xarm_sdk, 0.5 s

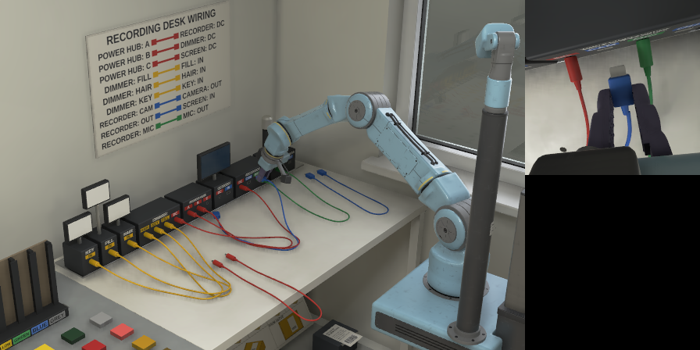R 787 -106 74, 45 -2 -89, -3 -100 0, 18. Base. Camera -686 1741 1155, 57 -71 -41, -78 -62 1
arm.set_servo_cartesian([787.4, -105.8, 73.6, 179.7, -26.9, -1.7])
arm.set_gripper_position(218)
base.move(0.0, 0.0, 0.0)

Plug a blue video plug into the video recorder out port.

arm.set_servo_cartesian([792.6, -174.4, 55.0, 179.8, -26.9, -0.9])
arm.set_gripper_position(0)
base.move(0.0, -0.1, 0.0)
